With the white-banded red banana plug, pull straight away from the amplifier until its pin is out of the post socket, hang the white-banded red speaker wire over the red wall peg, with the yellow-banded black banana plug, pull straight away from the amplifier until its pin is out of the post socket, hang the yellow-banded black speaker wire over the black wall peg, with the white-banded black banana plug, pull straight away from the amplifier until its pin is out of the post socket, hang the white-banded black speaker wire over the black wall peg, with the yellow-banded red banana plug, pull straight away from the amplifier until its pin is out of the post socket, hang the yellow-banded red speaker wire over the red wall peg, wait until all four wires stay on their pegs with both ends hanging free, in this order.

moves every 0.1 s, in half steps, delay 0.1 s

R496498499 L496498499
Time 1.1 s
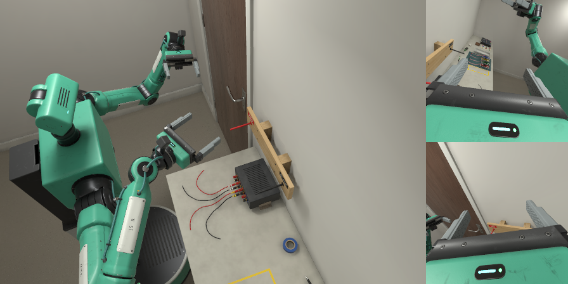C554 R473677392571510570569509428110e413700267 L445713485524508403406477474110e380786539

B499496500
B496486500
L498498498 B492472500
B488460500
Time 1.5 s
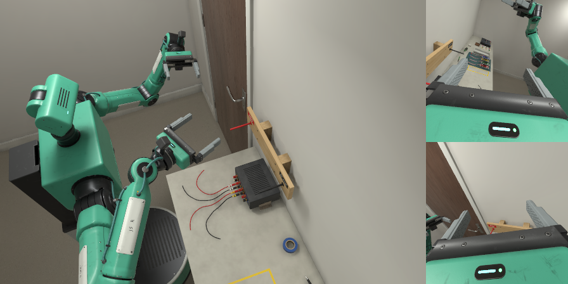C554 R473677390571510570569509428110e413700264 L445713483524507403406477475110e380785537

B486450500
B484443500
B483441500
B483443500
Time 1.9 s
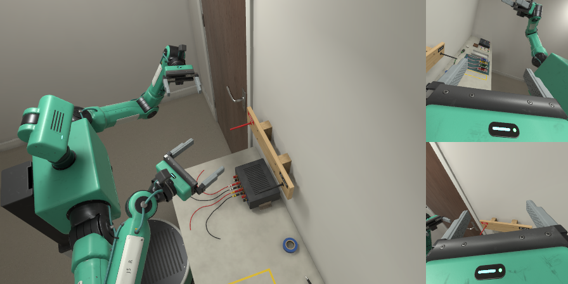C554 R475677364571510570569510428110e416700243 L448712458524508403406477475110e382785516

B485447500
B488455500
B491467500
B494480500
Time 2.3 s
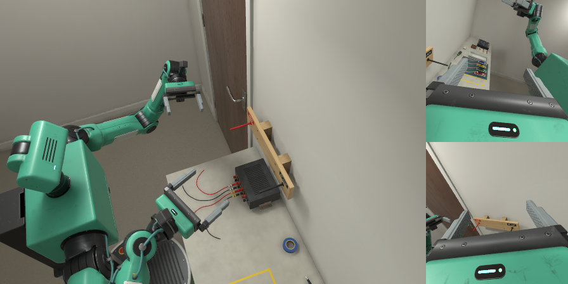C554 R478677342571510570569510428110e418699220 L450712435524508403406477474110e385785492

hold
hold
hold
hold
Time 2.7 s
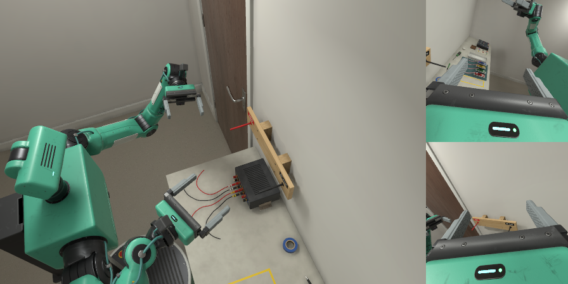C554 R478677341571510570569509428110e419698215 L450713434524508403406477474110e385786487

hold
hold
R496498499
hold
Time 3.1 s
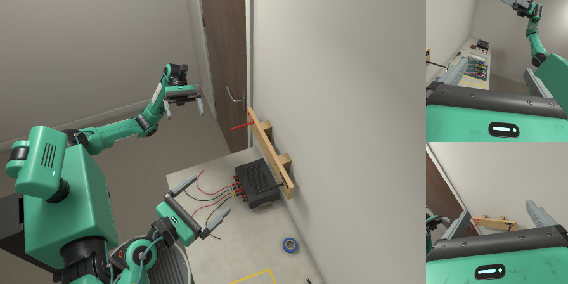C554 R478677339571510570569510428110e419700215 L451712433524508403406477474110e385785487

hold
hold
hold
L500500498500500498500
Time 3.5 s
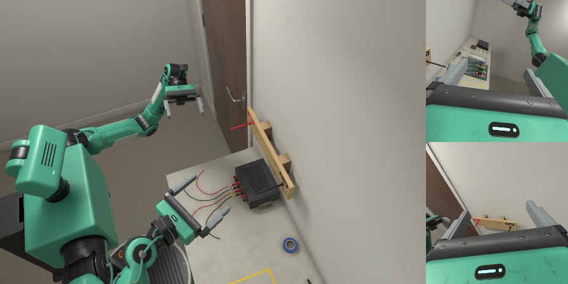C554 R478677340571510570569509428110e419700215 L451713433524508403406477474110e385785487

L504506499501498494500
L512516500503498490500e494502503
L518524498506498485500e489502507
L526530499507496481500e489504505
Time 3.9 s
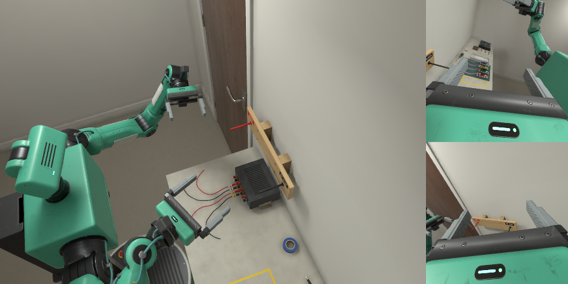C554 R478677340571510570569509428110e419700215 L453715433526508404405482473110e385786487

L533538498509496477500e488508502
L537548497512494473500e483508504
L539558497514494470500e479510505
L542568500517494466500e477510507
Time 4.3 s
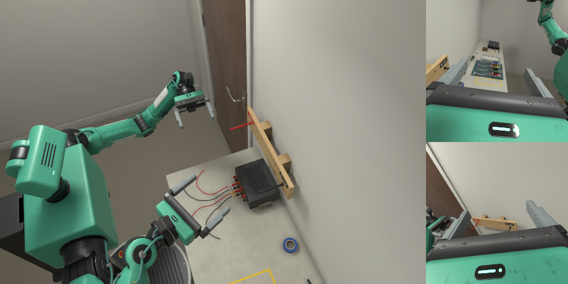C554 R478677340571510570569509428110e419700215 L461724432530510405405502470110e382787488

L544578500519494464500e477510505
L544588500521494462500e475512505
L542596502525494461500e473512507
L538604503530494460500e473510507
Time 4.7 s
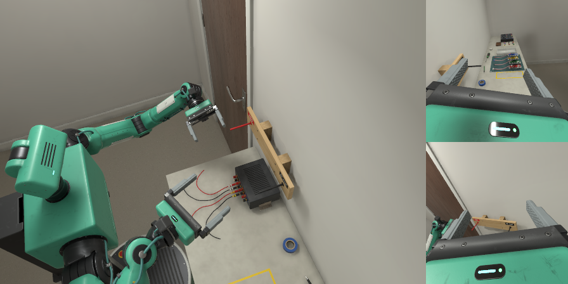C554 R478678340571510570569509428110e419700215 L471742432537514408410532469110e377790489

L534612504534496458500e473510507
L529620506536500456500e473508507
L523622507538502459500e473508507
L517624508540502459500e471508506
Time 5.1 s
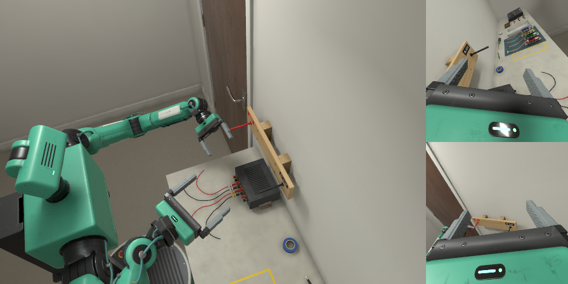C554 R478677340571510570569509428110e419700215 L479767433544524413426564480110e370792490

L509626509541504461500e471508506
L501624510541508463500e473506507
L494620511541510465500e475504507
L490614513541512467500e475504505
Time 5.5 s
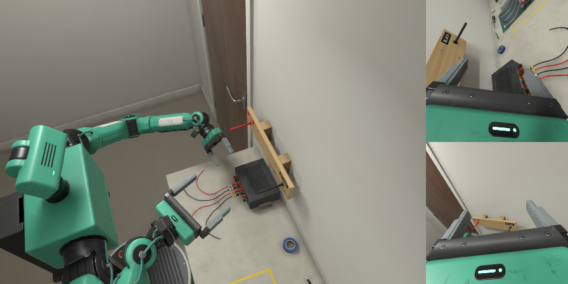C554 R478677340571510570569509428110e419700215 L480794435549535420447585505110e364794492

L484606514538512471500e477504503
L482596512536512474500e479504503
L481588510531512478500e483502504
L481574510527512481500e485502504
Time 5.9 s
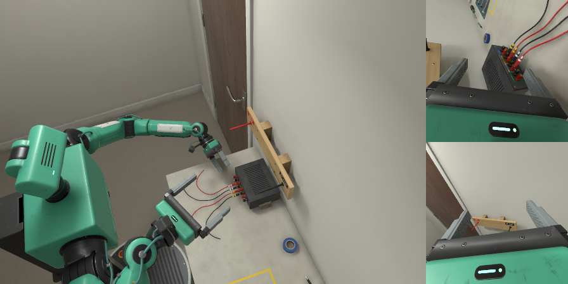C554 R478677340571510570569509428110e419700215 L478816438550546427468589533110e358795493

L480562512524512485500e488500502
L483550508520510486500e492502501
L487536504513506490500e494500501
L492522503509504495500e498500500
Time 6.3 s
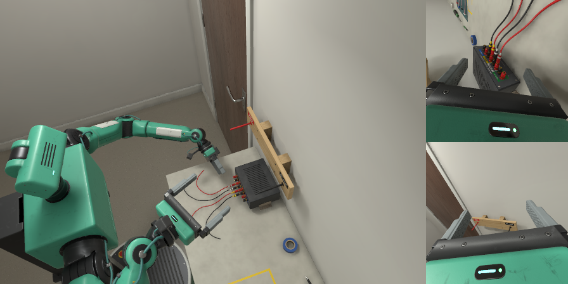C554 R478677340571510570569509428110e419699215 L474829440550551430481585549110e355795493

L494508503
hold
hold
hold
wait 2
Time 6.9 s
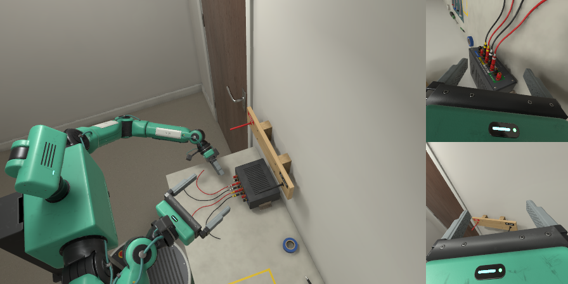C554 R478677340571510570569509428110e419700215 L474831440550553431482584552110e354795493

L498496500
hold
hold
L498498498500500498460
L510504489500500498460
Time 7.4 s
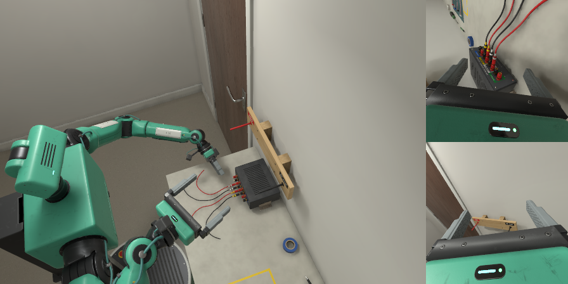C554 R478677340571510570569509428110e419700215 L474831440550553431483584552110e354795494

L523512479500500500460
L534518472500500500460
L536518470500500500460
L534520470500500500475
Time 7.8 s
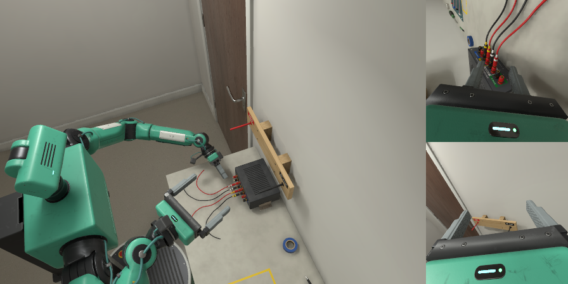C554 R478677340571510570569509428110e419699215 L479834435550552431483584552038e359797490

L530520470
L524520471
L517516476
L510510485
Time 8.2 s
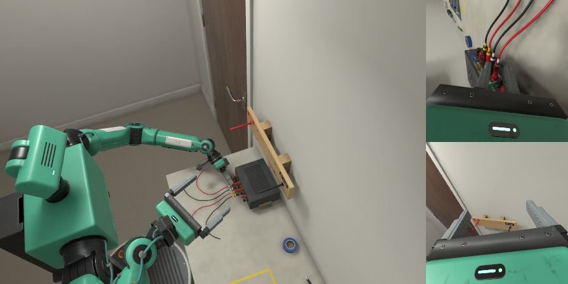C554 R478677340571510570569509428110e419699215 L486839429550552431483584552023e367800485

L503504492500500500476
hold
hold
hold
L494498497
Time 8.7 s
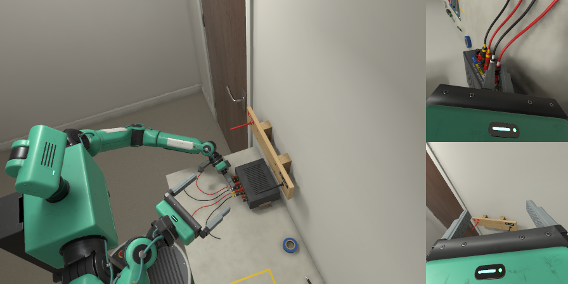C554 R478677340571510570569509428110e419700215 L487840428550552431483584552009e368801483

L481498493
L465498489
L449498485
R490496499500500498500 L444492484498498502500
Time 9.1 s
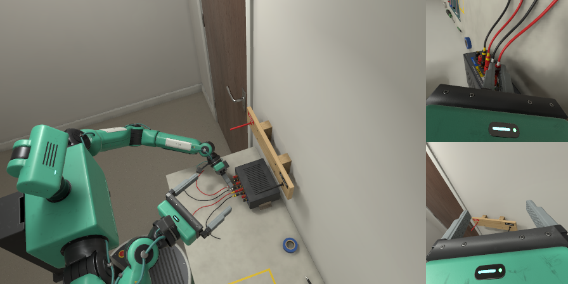C554 R479678340571510570569509428110e419700215 L484840427550553431483584552009e366801484

R503498494499500490500 L458468500489486507500
R520502488496500481500 L471446518480474514500
R533506482496502469500 L488428531473466519500
R537508477495502461500 L499420538471460520500
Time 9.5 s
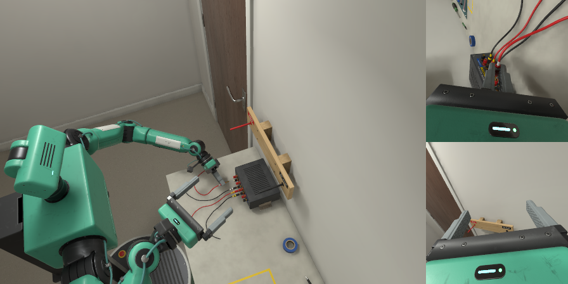C554 R481678338572504570570502428110e420703214 L475832428556550433471587540009e356799489

R538508473494502457500 L507414541469458522500
R538506471494502457500 L504414543469458522500
R536504472496502457500 L504414543469458522500
R536506474494502457500 L504414543469456522500
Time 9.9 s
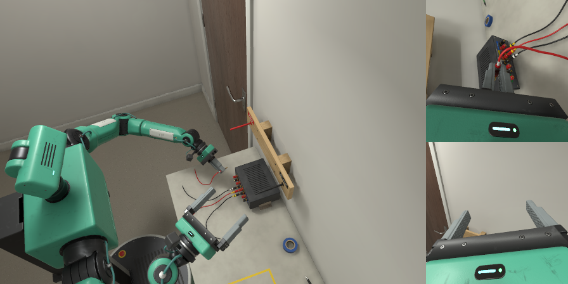C554 R490679333570484569566477428110e424720212 L477815437567546442449585508009e351793496

R535510476494502455500 L504416543469456522500
R533518478494500457500 L502416545469456522500e495490509
R530528484490498456500 L502416545469458522500
R526536489487498458500 L502418543469458522500
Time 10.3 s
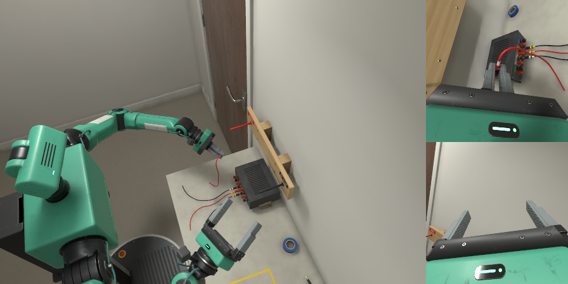C554 R498682328562465570554454429110e425734212 L478797446576546455439573471009e349788500

R521548497485496460500 L502418543469456522500
R517558506485494462500 L502420545469456522500
R512568516484494466500 L500418544469456522500
R507574523482494469500 L498422542471458522500
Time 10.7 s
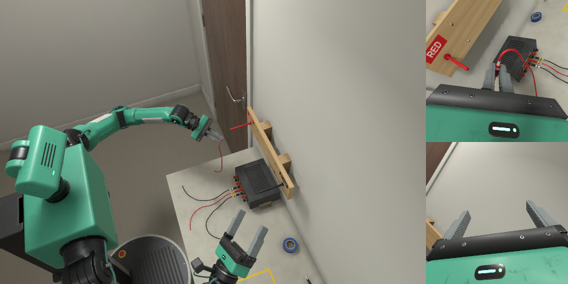C554 R503693328548456576540434437110e428755217 L478780455581551469443553437009e351786501

R498574528481492475500 L499432536473464519500
R492568529484492482500 L498444528478472513500
R493554523487494488500 L498464518487482508500
R494536517491496493500 L496480512493490505500
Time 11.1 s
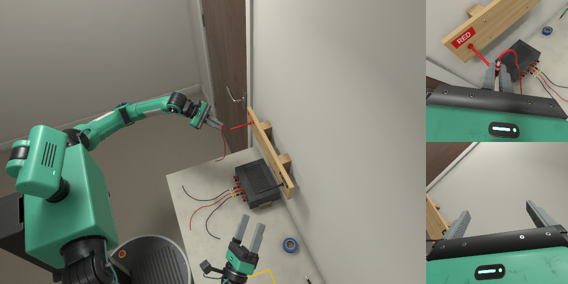C554 R504709334536458583530421447110e429772225 L479766462580556480456533417009e358782502

R495516509 L497490506
hold
L498498500500500500500
hold
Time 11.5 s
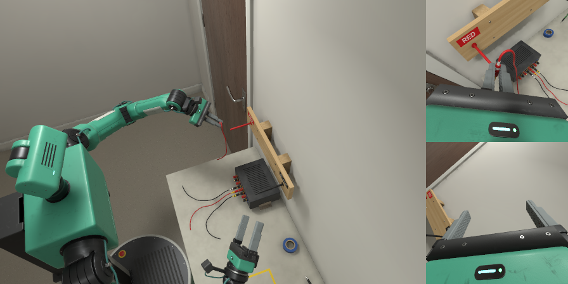C554 R503712336534460585529419450110e429775226 L479765463580557481457531415009e360781502

hold
hold
R496498499
R494496497
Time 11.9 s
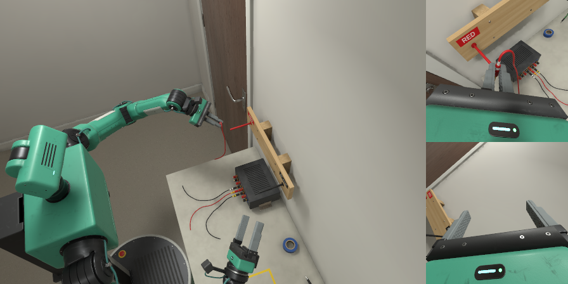C554 R503712336534460585529419450110e429774226 L479765463580557481457531415009e360781502

hold
hold
hold
R496498501 L519500509
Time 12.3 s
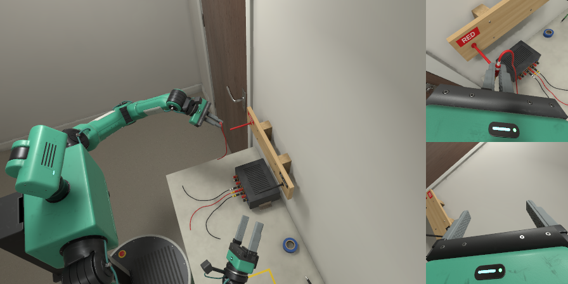C554 R503712336534460585529419450110e429774226 L479765463580557481457531415009e360781502

R496500501500500500460 L544500516
R495512505496500499460 L570500523
R494528513492498497460 L585500531
R488554527487494494466 L586504540498498502500
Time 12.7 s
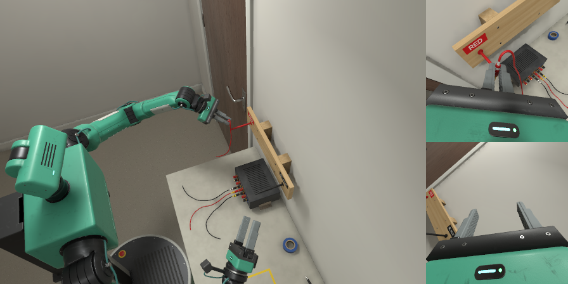C554 R503714336534461586529418451065e428774226 L490765467580557480457531415009e367781500

R485578540481492491500 L574510548
R482592548477492489500 L539524558496498501500
R479598550477492489500 L504540561492498501500
R477598549475490489500e509510511 L487558551492496501500
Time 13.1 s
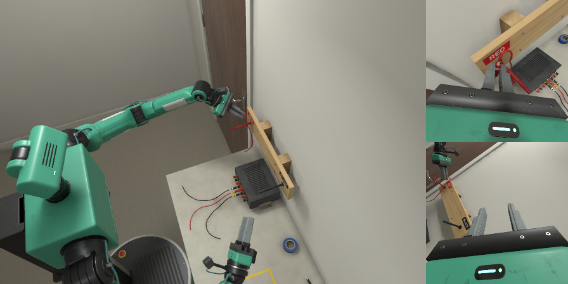C554 R500731345527471592525410464042e428778228 L503769478579558480457528414009e377778498

R479600550475490491500e513502510 L488572533494496501500
R484600548475490491500e517504512 L494580511494498501500e482538483
R484602546475490491500e518508517 L500584500494498501500
R484602546475492489500e520506517 L501584496494498501500
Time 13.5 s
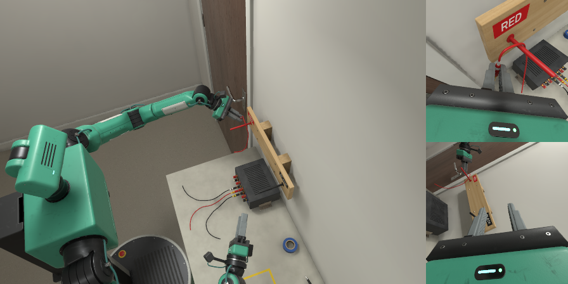C554 R497753356519486597520404482042e429781230 L502785484579558478459522412009e371784497

R482602548475492489500 L496578499496498501500
R482600548475490491500 L496564499496498501500
R482600546475490491500 L496546499498498500533
R482602544475490489500 L498522498498500500500
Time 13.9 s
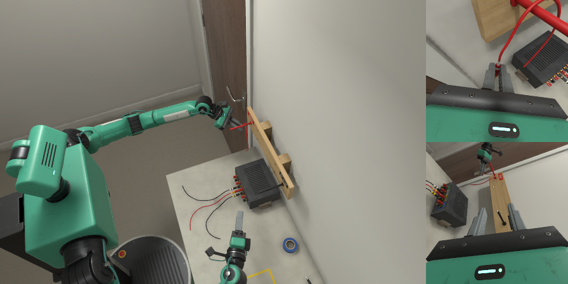C554 R493775366512502599512401501042e433783234 L502800484579557477460519410010e368790493

R482602544475492489500 L494504499500502500500
R484600546475492491500e534506533 L478486501504506497500
R484600546475492491500e535504537 L455476502509512493500
R484598546475490489500 L435470503513518490500
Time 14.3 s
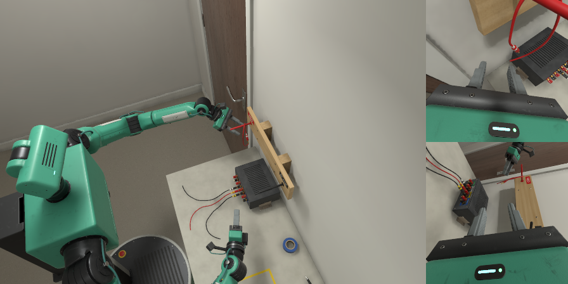C554 R490797376507519598504402518042e438786241 L499801483579557476457521412042e366791493

R486598547473490488500 L423470502518522486500
R489596551473490488500 L416482497523530481500
R494592558473492488500 L412494492527536479500
R505582567473492490500 L411504488527538477500
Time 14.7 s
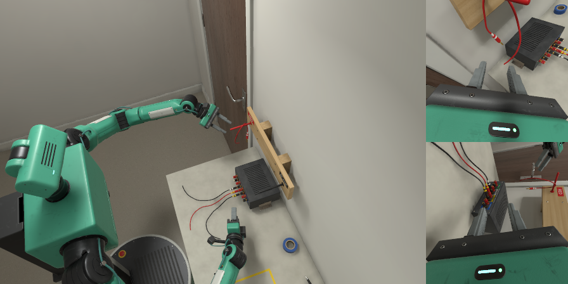C554 R488818387502536593493407536042e445788251 L482797483580552469446539426042e350789499

R513568572475492491500 L417510485527536477500
R514550562479492491500 L435510487522530483500
R512532546483494492500 L455506492516522488500
R507514523 L477502493
